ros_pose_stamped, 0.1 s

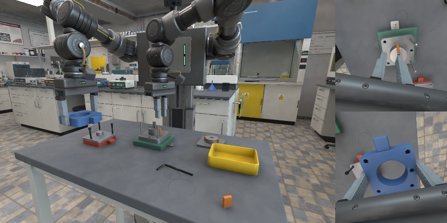R 568 -169 130, 0 0 -100, 98 -17 0, 92. L 398 38 111, 0 0 -100, 86 -50 0, 20. Camera 987 234 267, -94 -27 -23, -27 96 0
right_pose: {position: {x: 0.5679, y: -0.1689, z: 0.1303}, orientation: {x: 0.766, y: 0.643, z: 0.000, w: 0.001}}
right_gripper: {position: 0.0918}
left_pose: {position: {x: 0.3978, y: 0.0379, z: 0.1111}, orientation: {x: -0.867, y: -0.498, z: -0.002, w: 0.000}}
left_gripper: {position: 0.0200}

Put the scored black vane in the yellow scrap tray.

right_pose: {position: {x: 0.5674, y: -0.1686, z: 0.1339}, orientation: {x: 0.766, y: 0.643, z: 0.000, w: 0.001}}
right_gripper: {position: 0.0816}
left_pose: {position: {x: 0.4025, y: 0.0103, z: 0.1109}, orientation: {x: -0.818, y: -0.575, z: -0.002, w: 0.000}}
